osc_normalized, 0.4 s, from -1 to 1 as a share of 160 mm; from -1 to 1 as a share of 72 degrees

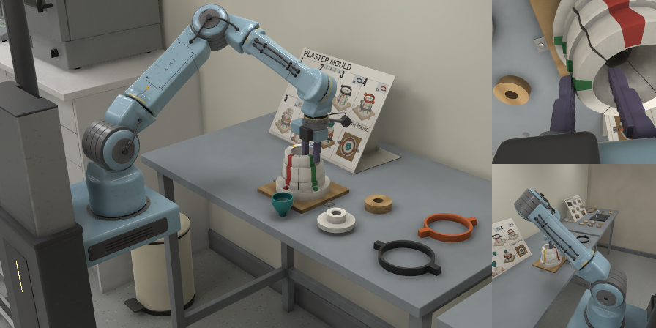R 495 -293 972, 0 3 -100, 2 100 3, 32. Base. Camera -694 -1514 1714, 56 72 -41, 78 -63 -4

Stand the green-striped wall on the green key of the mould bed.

[-0.001, -0.021, 0.073, 0.000, 0.000, 0.000, 0.11, 0.000, 0.000, 0.000]
